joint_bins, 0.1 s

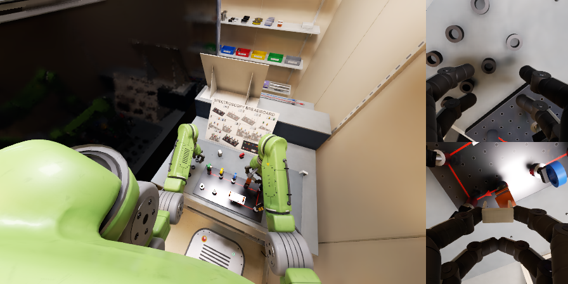R joints -22 -17 67 65 117 151 75, 450 -50 164, 1 0 -100, 43 90 0, 26, tips 18 -20 147, 18 22 147, -18 6 142, -18 -5 142. L joints 15 -24 65 61 135 128 -106, 446 295 86, 0 0 -100, 71 -71 0, 47, tips 18 31 147, 18 -32 147, -18 -31 147, -18 31 146. Torso joints 839. Base. Camera 102 30 818, 56 23 -79, 39 -92 0

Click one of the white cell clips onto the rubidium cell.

123 117 126 144 118 139 161 24 128 128 128 128 128 128 128 128 128 128 128 128 128 128 128 128 128 128 128 95 128 128 128 128 128 128 128 128 128 128 128 128 128 128 128 128
